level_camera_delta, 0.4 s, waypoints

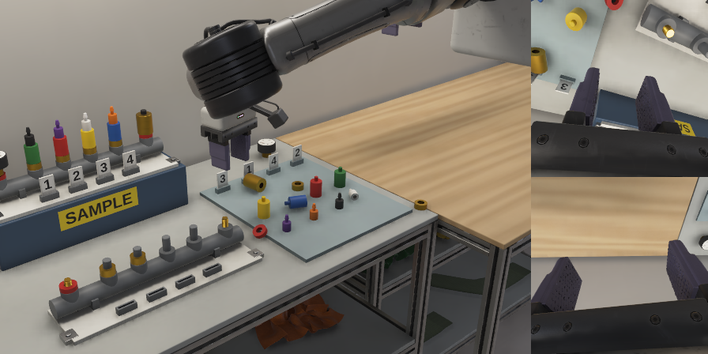R 310 371 1536, 0 100 0, -66 0 -75, 94. L -69 511 1123, 0 100 0, -63 0 -77, 42. Base. Camera 1428, 0 44 90, 100 1 0

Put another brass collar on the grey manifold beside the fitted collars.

R500500500 L602538623501518499500 B500500500
